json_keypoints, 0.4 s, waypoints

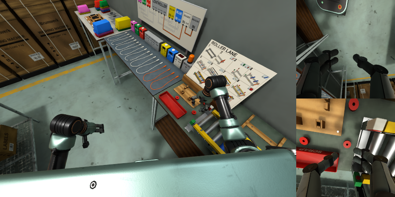R 458 -366 95, 0 0 -100, -75 -66 1, 38, tips 0 -28 145, 12 27 146, -12 27 146. L 331 271 129, 21 0 -98, -15 99 -3, 36, tips 0 27 145, 12 -26 146, -12 -26 147. Base. Camera 124 -4 731, 55 -5 -83, -8 -100 0
{"right": {"points": [459.1, -365.2, 215.4, 480.0, -346.5, 95.2, 437.0, -384.8, 95.6], "thumb": [0.0, -27.8, 145.1], "index": [11.5, 27.0, 146.3], "middle": [-11.5, 26.8, 146.5]}, "left": {"points": [306.6, 270.7, 246.5, 326.9, 298.5, 128.2, 335.5, 243.3, 129.9], "thumb": [0.0, 27.2, 145.3], "index": [11.5, -25.6, 146.5], "middle": [-11.5, -26.1, 146.7]}, "base": [0.0, 0.0, 0.000]}

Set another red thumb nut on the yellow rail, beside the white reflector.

{"right": {"points": [458.1, -371.2, 130.7, 478.3, -351.0, 10.7, 437.4, -391.4, 10.8], "thumb": [0.0, -28.4, 144.8], "index": [11.5, 27.1, 146.2], "middle": [-11.5, 26.7, 146.5]}, "left": {"points": [305.8, 269.2, 247.0, 326.2, 297.2, 128.7, 334.8, 241.8, 130.4], "thumb": [0.0, 27.3, 145.2], "index": [11.5, -26.2, 146.4], "middle": [-11.5, -26.1, 146.6]}, "base": [-0.2, 0.0, 0.000]}
